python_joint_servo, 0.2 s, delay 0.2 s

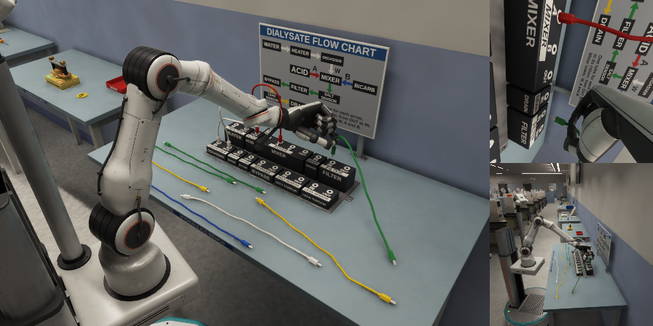R joints -15 21 110 -123 44 43, 763 -4 147, 43 -81 -40, 87 48 -4, 0, tips 23 57 154, 26 76 158, 9 65 89, -14 62 79, -31 60 72. Torso joints 455. Base. Camera -60 -737 836, 44 69 -57, 82 -57 -5
arm.servo_j([-0.266, 0.367, 1.923, -2.153, 0.771, 0.755])
arm.gripper.move(0.000)
arm.move_thumb(0.023, 0.057, 0.154)
arm.move_index(0.026, 0.076, 0.158)
arm.move_middle(0.009, 0.065, 0.089)
arm.move_ring(-0.014, 0.062, 0.079)
arm.move_little(-0.031, 0.060, 0.072)
torso.move(0.455)
base.move(0.000, 0.000, 0.000)

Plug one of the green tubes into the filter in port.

arm.servo_j([-0.266, 0.377, 1.924, -2.182, 0.772, 0.778])
arm.move_thumb(0.025, 0.066, 0.150)
arm.move_index(0.028, 0.065, 0.152)
arm.move_middle(0.009, 0.065, 0.088)
arm.move_ring(-0.014, 0.062, 0.078)
arm.move_little(-0.031, 0.060, 0.071)
